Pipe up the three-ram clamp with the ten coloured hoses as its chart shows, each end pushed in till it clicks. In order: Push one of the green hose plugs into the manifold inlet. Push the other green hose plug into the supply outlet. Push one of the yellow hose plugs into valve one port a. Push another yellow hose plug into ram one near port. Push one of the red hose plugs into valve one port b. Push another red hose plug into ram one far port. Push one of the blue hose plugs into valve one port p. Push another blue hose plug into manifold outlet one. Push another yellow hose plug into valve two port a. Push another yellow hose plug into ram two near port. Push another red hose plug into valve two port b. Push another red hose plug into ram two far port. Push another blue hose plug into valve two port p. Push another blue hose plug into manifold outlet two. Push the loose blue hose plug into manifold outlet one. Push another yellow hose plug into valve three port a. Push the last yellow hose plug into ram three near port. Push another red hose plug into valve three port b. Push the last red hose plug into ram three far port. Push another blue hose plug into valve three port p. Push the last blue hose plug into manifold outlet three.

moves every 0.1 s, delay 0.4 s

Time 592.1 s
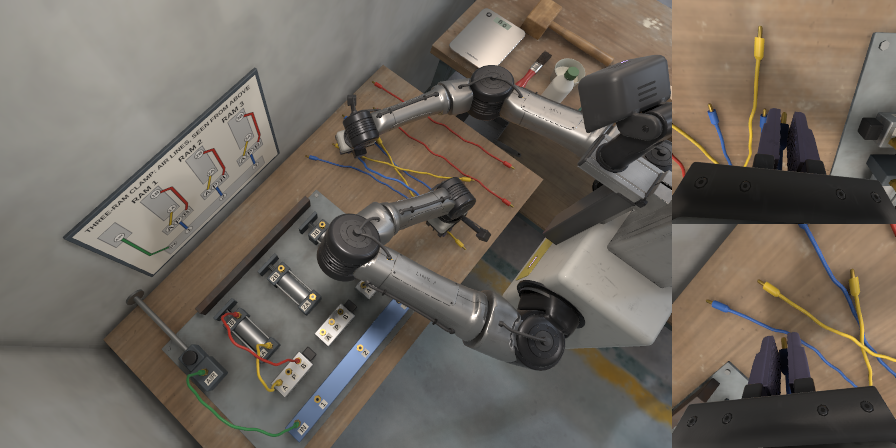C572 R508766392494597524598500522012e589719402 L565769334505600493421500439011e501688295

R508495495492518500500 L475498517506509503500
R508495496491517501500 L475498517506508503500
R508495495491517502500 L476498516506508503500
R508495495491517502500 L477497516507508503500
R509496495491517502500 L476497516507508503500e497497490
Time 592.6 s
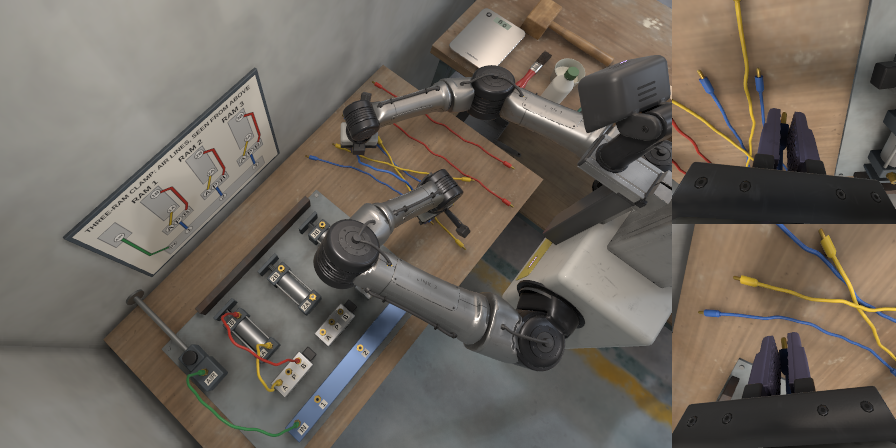C572 R512763389501599511599500490012e590720404 L552767342498600503412500452011e499685290

R509496495492517503500 L476498516507508503500e498497492
R509496496492517504500 L477498516507508503500
R509496495492517504500 L477497516507508502500
R509496495492517505500 L477497516507508502500
R509496494492517506500e516509512 L477498515508508502500
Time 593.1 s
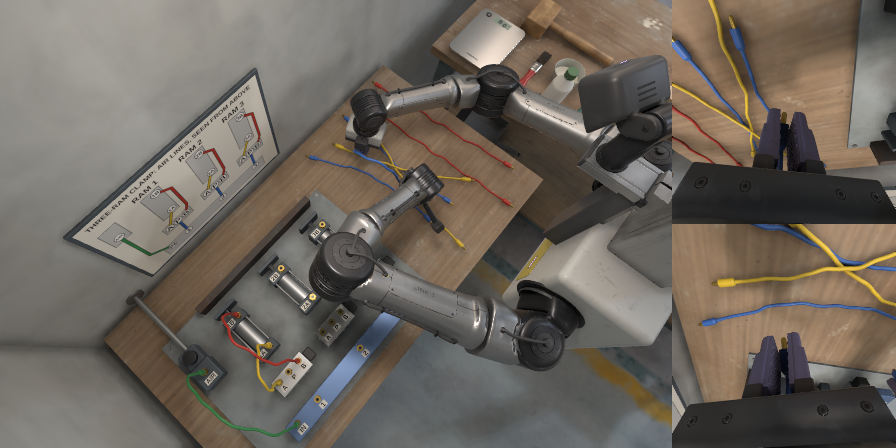C572 R516760386498600495591500460012e596724408 L539766350494599516406500466011e498684285

R510497495493517506500 L477498515508508502500
R510497495493517506500 L477498516508508502500
R510498494493517507500 L477497516507508501500
R509497494494516507500 L477497515507508501500e497503491
R509497494494516507500 L476497515508508501500e498503493
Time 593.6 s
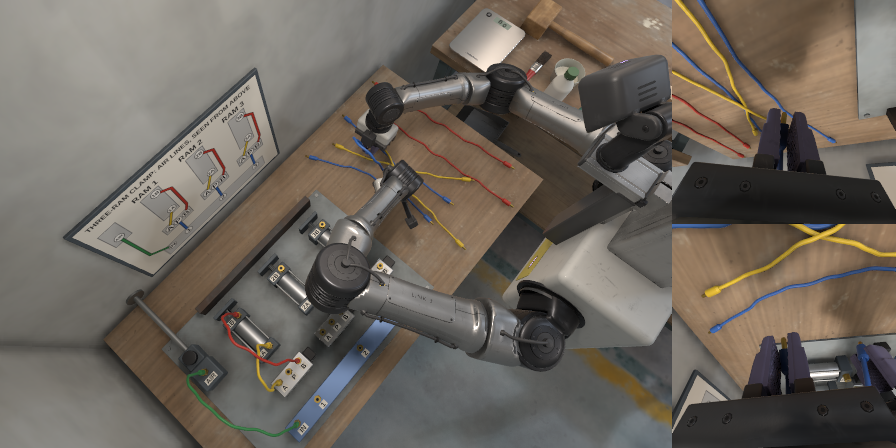C572 R521758384487598485576500436012e605729415 L528765358494596528402500478011e496686279

R509497494495517508500 L476498515508508501500
R510498493495517509500 L477498515508507500500
R511498493496517509500 L478498515508507500500
R510498494496517509500 L477498515508507500500
R509498493497516509500 L477498515508507500500
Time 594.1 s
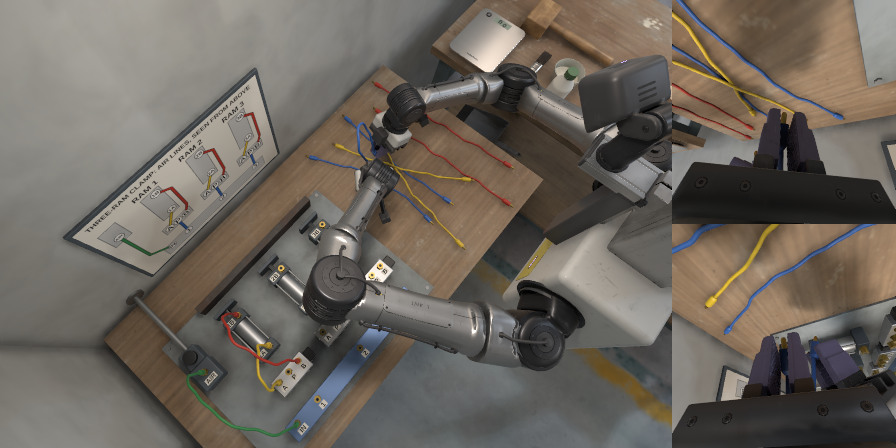C572 R526757381469593480553500415012e614737419 L516764366497591541400500493011e494689275

R509499494497515508500 L479498513507507500500
R508498494498513507500 L484499510506506500500e499508499
R504499496499508505500 L491499506
R501500499
hold
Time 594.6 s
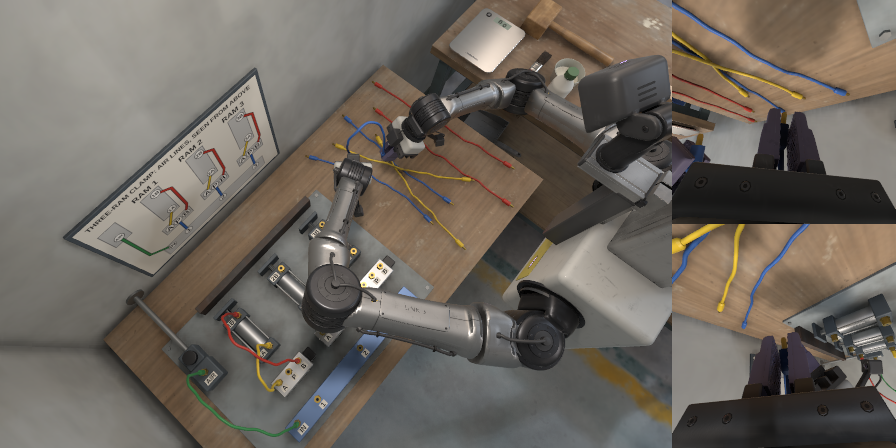C572 R531756378449585487525500403012e623744420 L504763374504584554400500506011e493695273

L500500500
B500500501
B500500505
B500500514
B500500525
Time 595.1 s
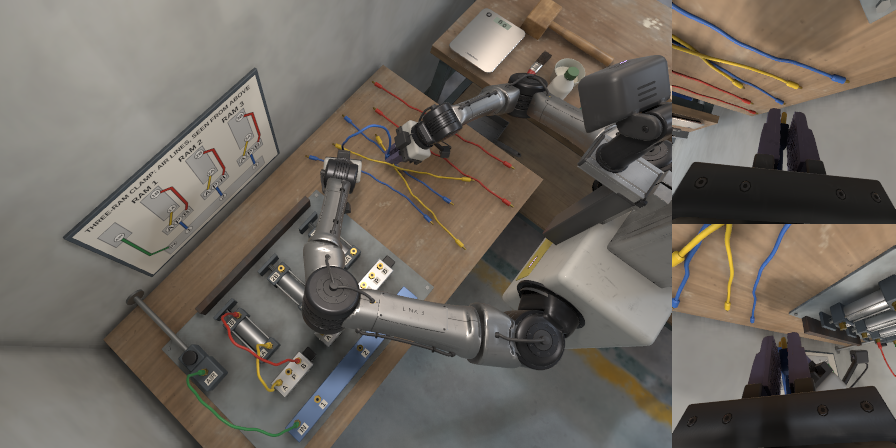C572 R532755377443582491516500401012e625746420 L501762376506582557401500510011e493696273

B500500535
B500500544
B500500553
B500500561
B500500568
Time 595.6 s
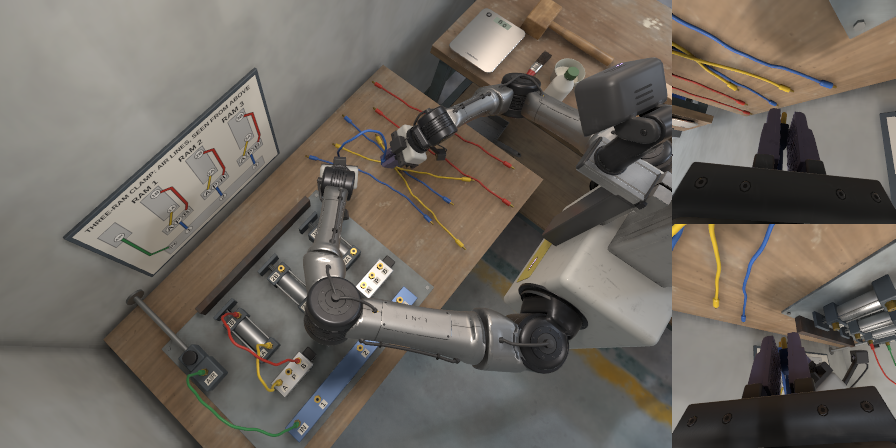C572 R527755370444582487522500403012e616746419 L496763367502582557400500504011e495696264

B500500573
B500500578
B500500582
B500500583
B500500583
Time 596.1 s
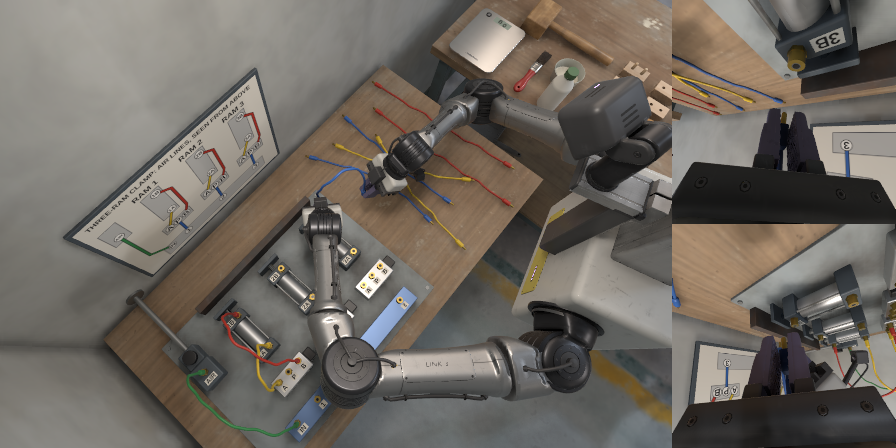C572 R511755341449582474546500411012e589746413 L482762330487582556402500478011e505696234

B500500583
B500500581
B500500577
B500500572
B500500566
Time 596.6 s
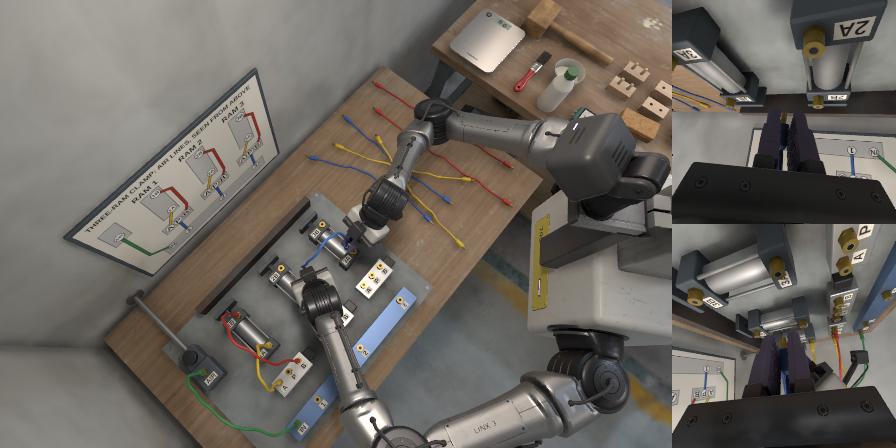C572 R503755307458582461568500427012e555746395 L477762289473582550412500453011e529696199

B500500559
B500500551
B500500543
B500500533
B500500523
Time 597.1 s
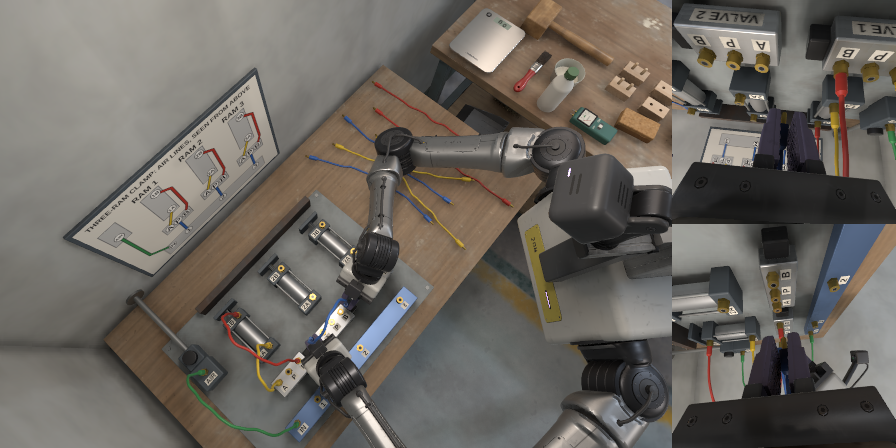C572 R504755274469582451585500447012e532746372 L484763250461582542427500432011e556696176

B500500512
hold
hold
hold
hold
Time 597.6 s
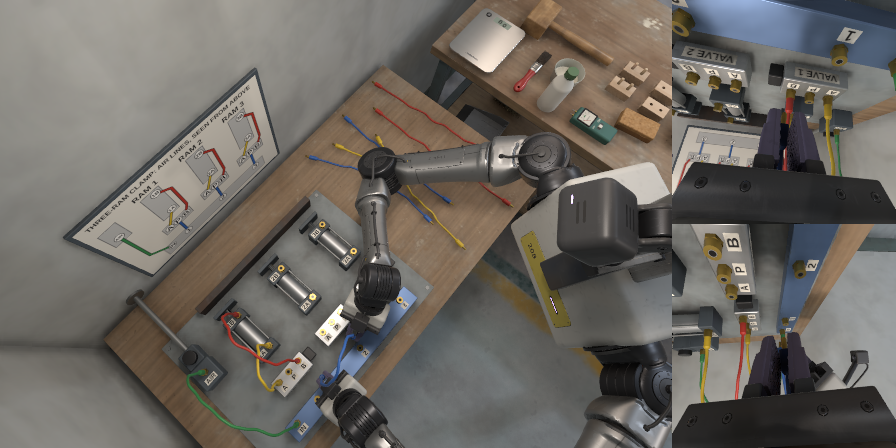C572 R507755260475582448590500456012e524746361 L490763234457582537435500424011e569696169

hold
R497505494 L487503499
R493510488500501500500 L474507499
R491513483 L463511500500501500500
R490513481 L459511501
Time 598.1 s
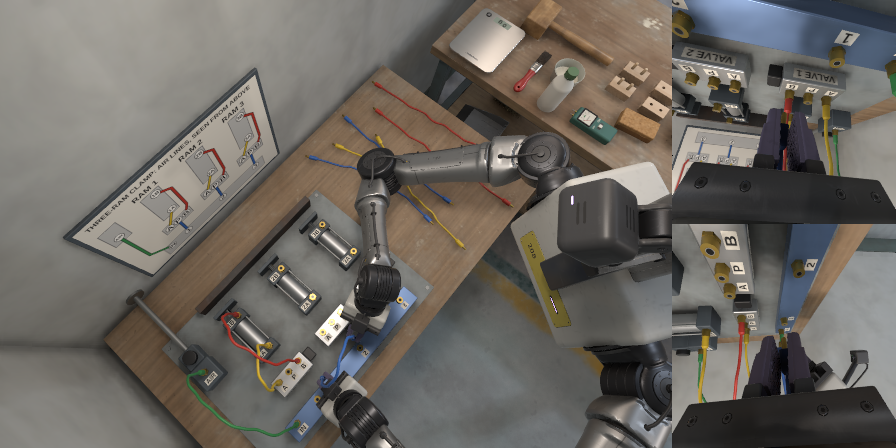C572 R507755261475582448590500456012e524746361 L489763234457582537434500425011e569696169

R491513483 L463513505
R494511487 L471513509
R496510492 L482513509e489511518
R498509496 L491512506e491507513
R499505498 L497508502e497504505
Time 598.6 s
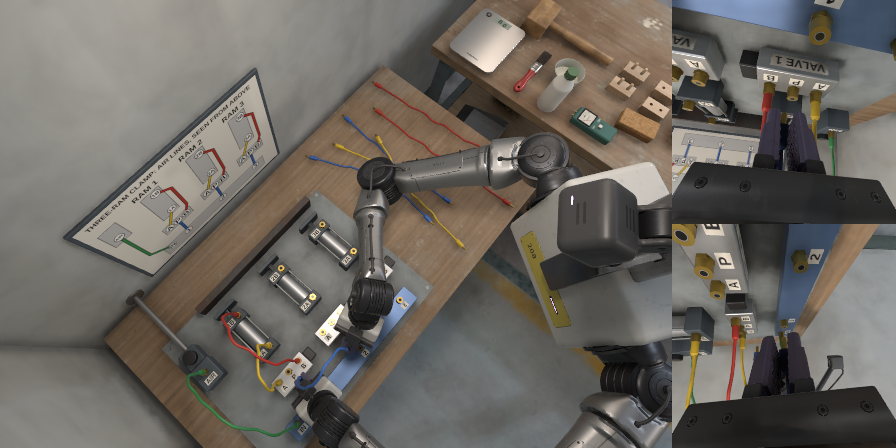C572 R503762253475582449590500456012e525748354 L472768235458582538434500425011e560705179

L499503501e499502502
R500500500
hold
hold
hold
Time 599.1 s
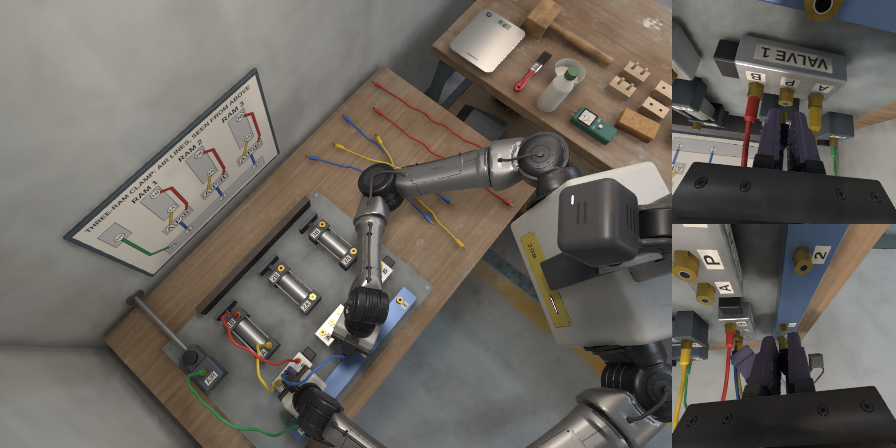C572 R501765250474582449590500456012e525749352 L467773237457582538434500425011e556709184

L501504500
L501507500
L500508500
L500507500
L500508500
L500509500
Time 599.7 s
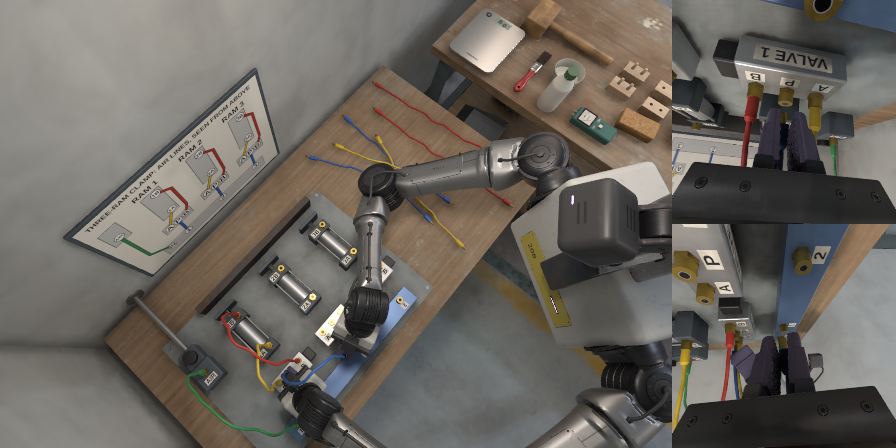C572 R501765250474582449590500456012e525749352 L467774237457582538434500425011e556710185

hold
hold
L501504499
hold
hold
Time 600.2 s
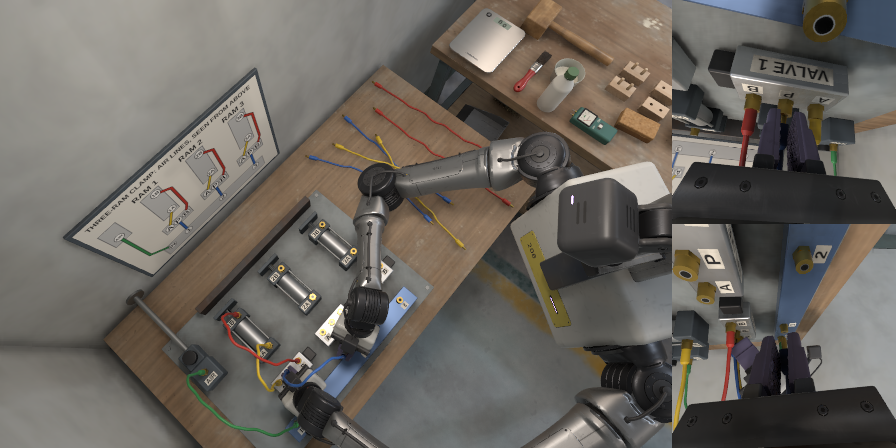C572 R501765250474582449590500456012e525749352 L467777238457582538434500425011e556712185

L502508499
L502512498
L503514498
L503516498
L503516498
L504512497
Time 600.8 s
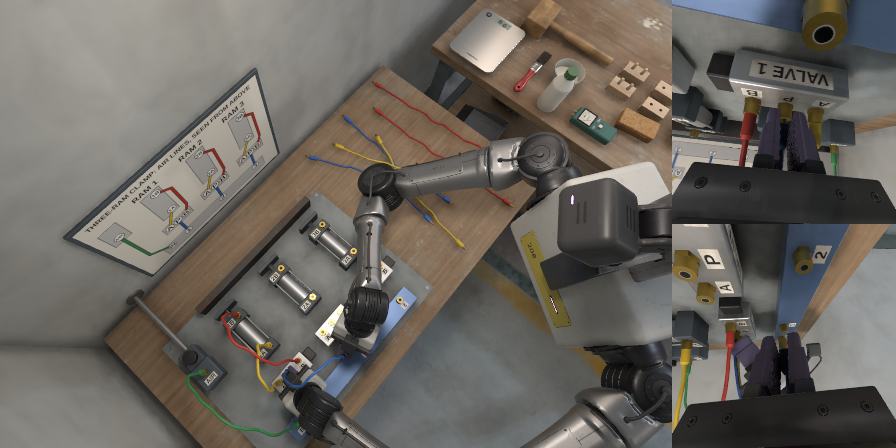C572 R501765250474582448590500456012e525749352 L467778237456581539434500425011e557713185

hold
L504511497
L502505498e496496505
L501499500
L501497500
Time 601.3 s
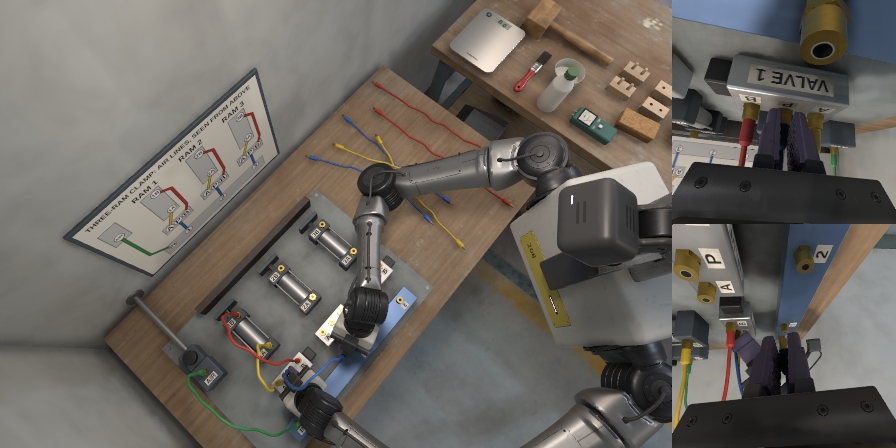C572 R501765250474582449590500456012e525749352 L467779237455580540434500425011e557714184

hold
hold
hold
L501497499500500500510
L501497500500500500507
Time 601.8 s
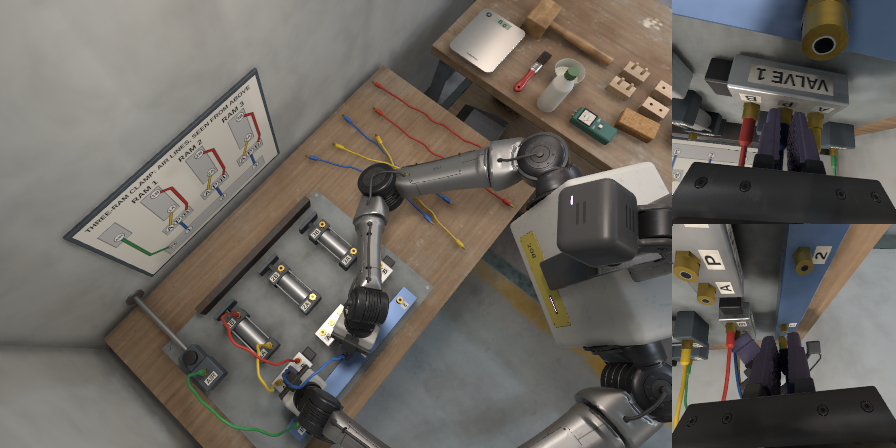C572 R501765250474582449590500456012e525749352 L467779238457582538434500425011e556713186

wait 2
L501498498
L507493493
L515485486
L522474479
L526466476
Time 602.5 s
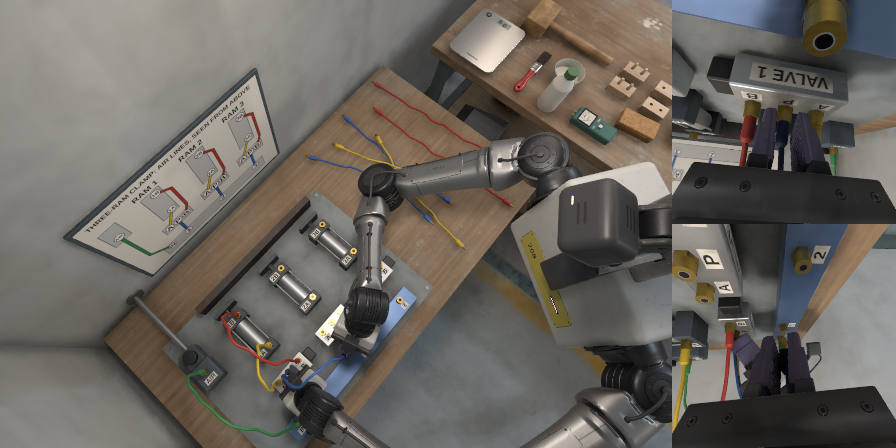C572 R502765250474582448590500456012e525749352 L467778237457582538434500425018e556712185

L525459477e525471470
R498501498 L524457478e527471472
R491503487 L526458477e529475473
R482506473 L527463476500501499500e529481475
R476509462 L522474479496501494500e519482486
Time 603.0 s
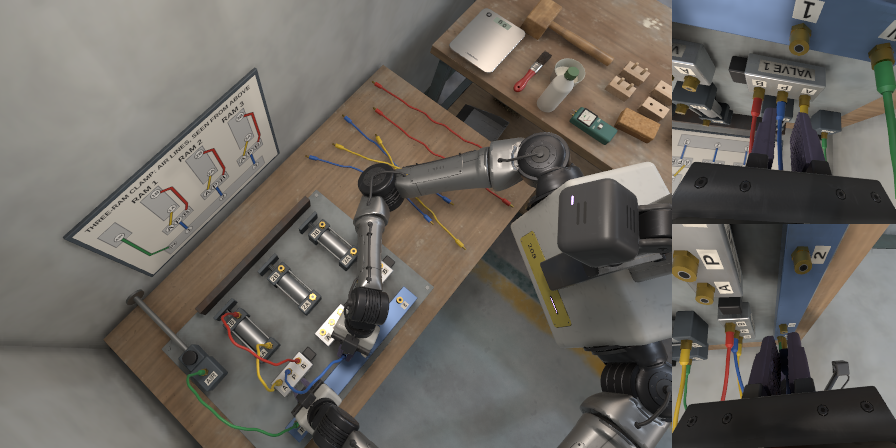C572 R502765250474582448590500456012e525749352 L478764227456582537434499425018e566701171

R473510458 L515483485491500490500e504480500
R473512461 L507486494489500487500
R477513466 L502484499488500486500
R485513475 L499484501487500486500
R492514485 L498485502488500487500
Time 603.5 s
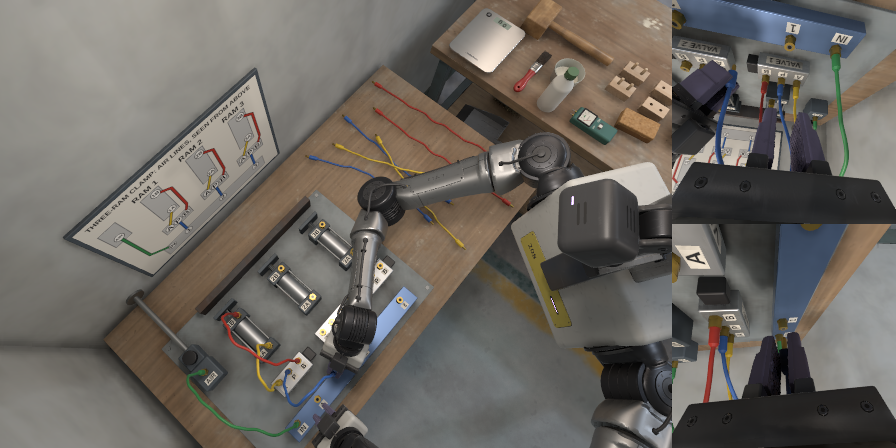C572 R491769234475582449590500456012e525747337 L491747217464588531434499425018e577690162

R496509494 L499491502493500492500
L500497501
hold
hold
hold
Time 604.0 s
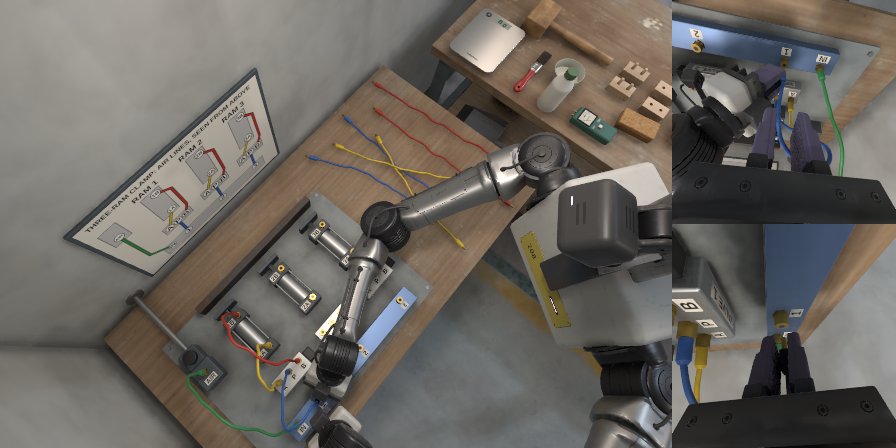C572 R485775225474582449590500456012e527746324 L490740217483597515434500425018e570681172

R500504500
R501508500
R501509499 L500500500
R500507500
R500507500
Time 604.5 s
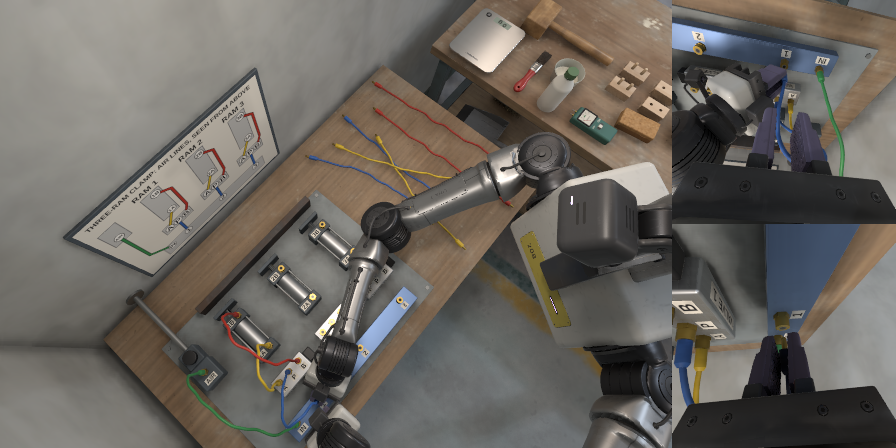C572 R485775225474582448590500456012e527746324 L490740217483597515434500425018e569681172

R500508500
R501508501
hold
hold
hold
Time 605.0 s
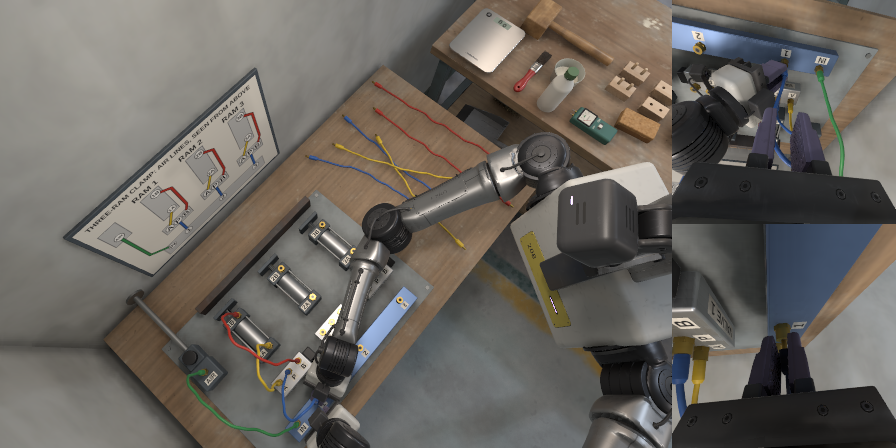C572 R485779224474581448590500456012e528748324 L490740217483597515434500425018e569681172

hold
R501508501
R501512501
R501515502
R501517502
R502517502
R502515503
hold
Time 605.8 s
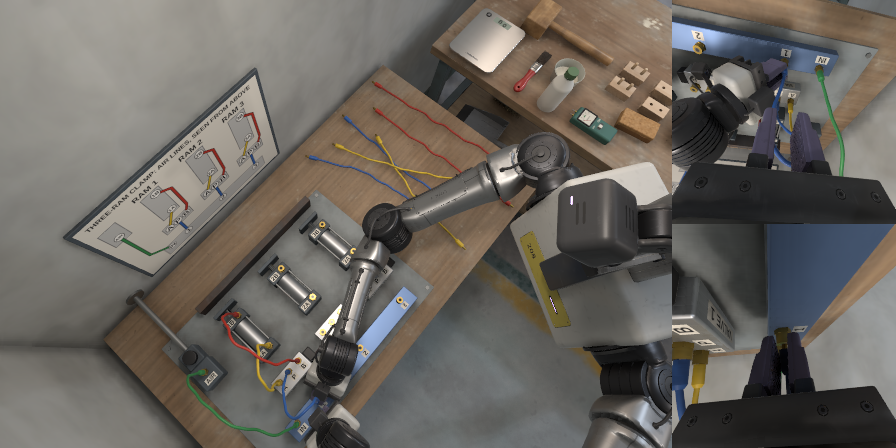C572 R485780224474580447590500456012e528749325 L490740217483597515434500425018e569681172

R502511503
R501505501
R500499499
R500498499
R500498499
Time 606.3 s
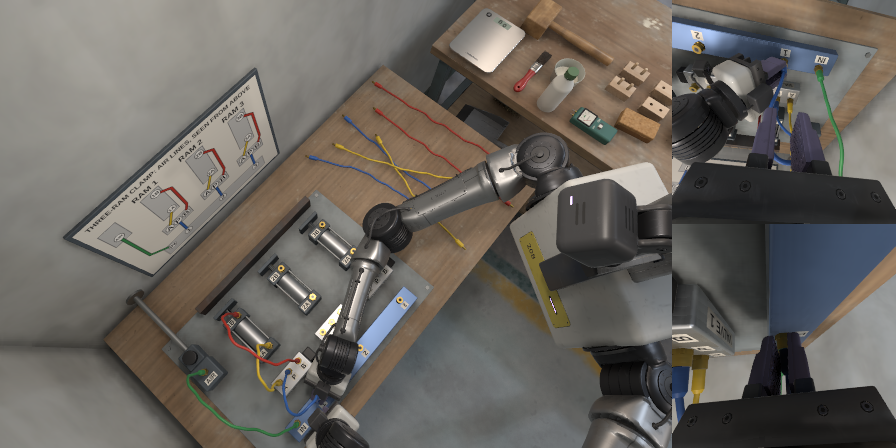C572 R485781224473580446590500456012e529750325 L490740217483597515434500425018e569681172

hold
hold
R500498499500500500510
R500498499500500500507
hold
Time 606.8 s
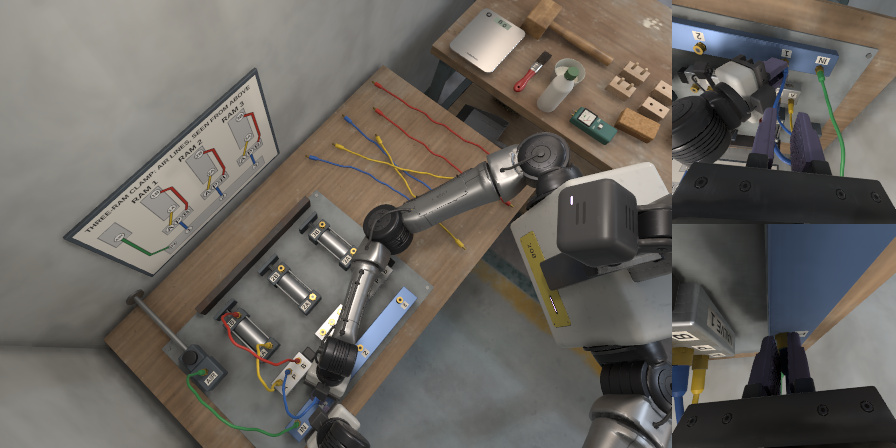C572 R485781224474582449589500455012e528748323 L490740217483597515434500425018e569681172

hold
R500500502
R503497508
R507491514
R510483520
R511477523e492495527
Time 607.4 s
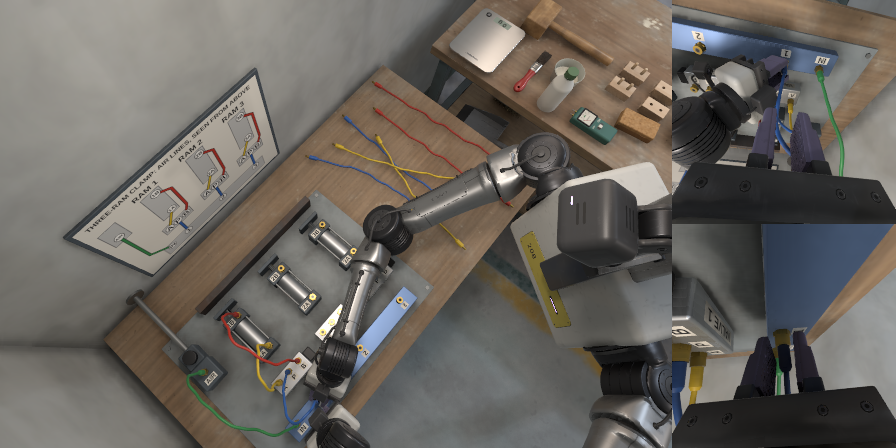C572 R485780224474582448590500455019e528748323 L490740217483597515434500425018e569681172

R510472520
R507470514
R503479506
R501492501
hold
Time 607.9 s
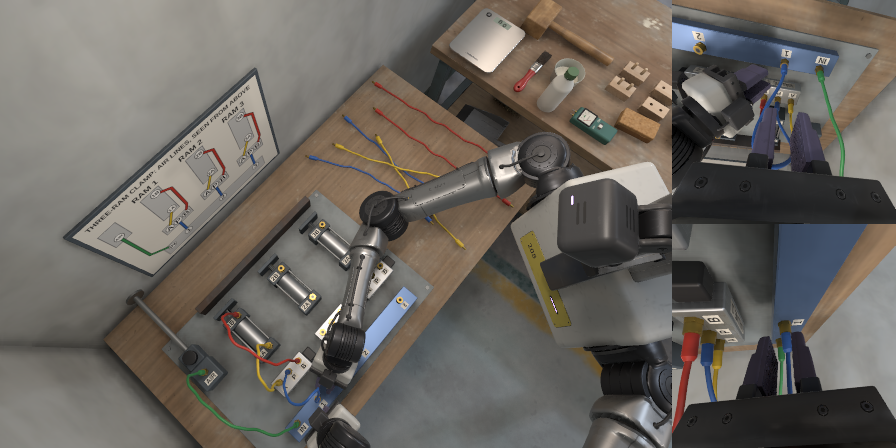C572 R490769234474582449589500455019e525747335 L490740217483597515434500425018e569681172

hold
B499500499
B496498492
B490493478
B481487462
B474481448
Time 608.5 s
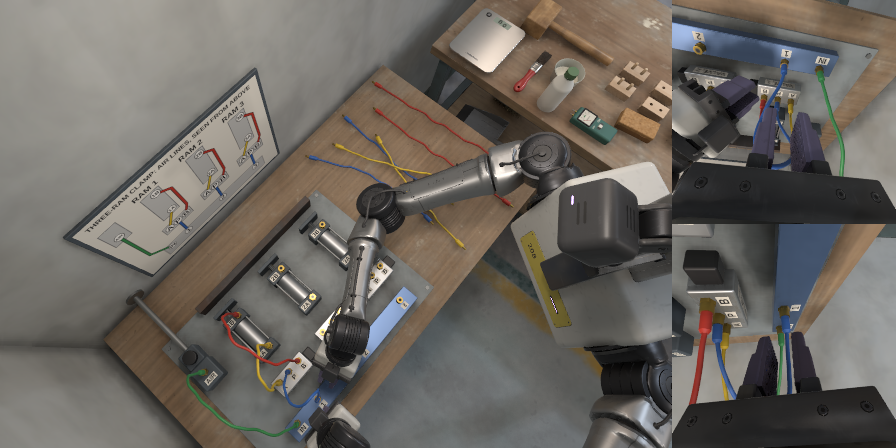C572 R491765236474582449589500455019e524745336 L490740217483597515434500425018e569681172

B469476438
B467472430
B467469426
B468467425
B471467428
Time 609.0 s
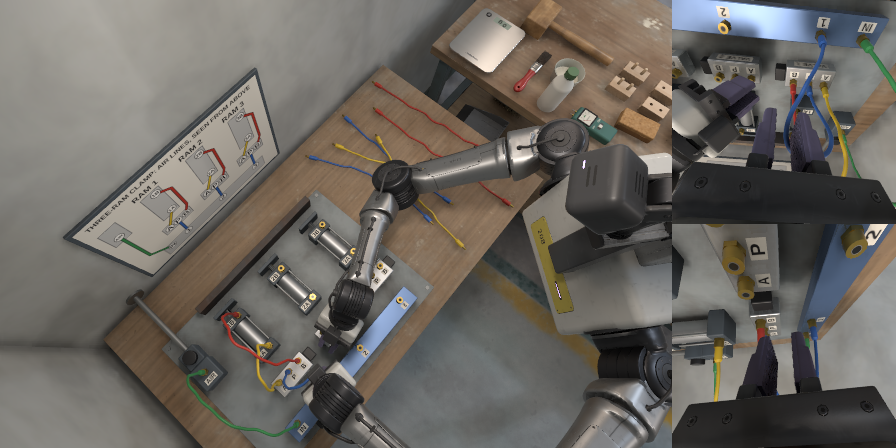C572 R492766266467582453582500443019e540745361 L489740247486598517424500435019e561681191

B476469436
B482474448
L499500496500500500500 B488480462
L497498498 B493488476
hold
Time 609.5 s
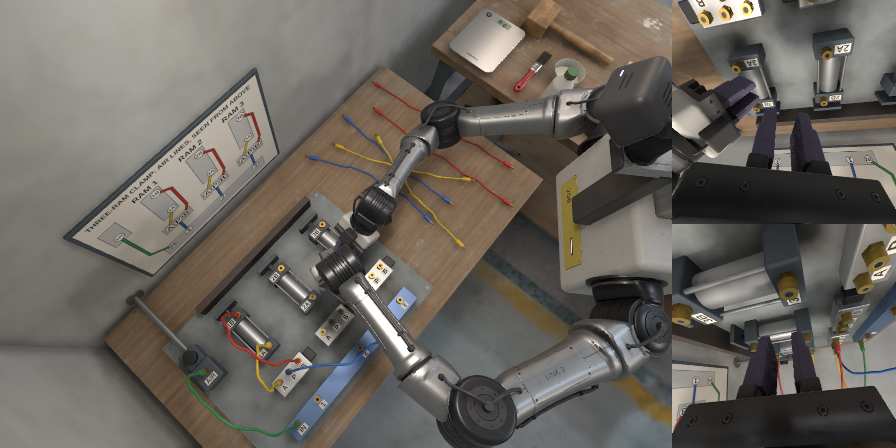C572 R503766323456582463565500424019e573745402 L495740307490597520410500457018e550681233

hold
L499500496
hold
hold
hold
